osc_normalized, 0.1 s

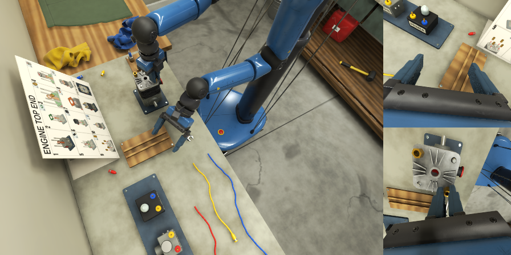R 482 196 175, 0 0 -100, -69 -72 0, 12. L 449 445 127, 54 55 -65, 71 -70 0, 94. Base. Camera 398 713 853, -6 -39 -92, -100 8 3

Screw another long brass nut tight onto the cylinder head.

[0.000, 0.000, 0.000, 0.000, 0.000, -0.355, 0.85, 0.000, 0.000, 0.000, 0.000, 0.000, 0.000, -1.00, 0.000, 0.000, 0.000]
